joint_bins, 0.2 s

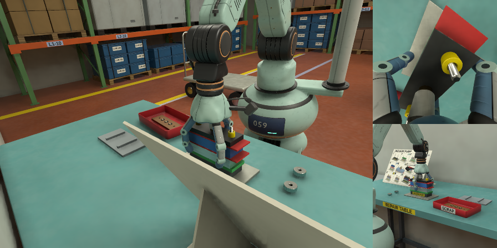R joints 2 25 101 0 44 12, 475 -18 58, 0 0 -100, 97 -24 0, 94, tips 0 -55 147, 48 28 146, -48 27 146. Torso joints 227. Base. Camera 898 211 357, -74 -52 -42, -55 83 -7

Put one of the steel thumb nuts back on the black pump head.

128 121 125 128 138 128 168 128 128 128 128 128 128 128 128 128 128 128 128 128
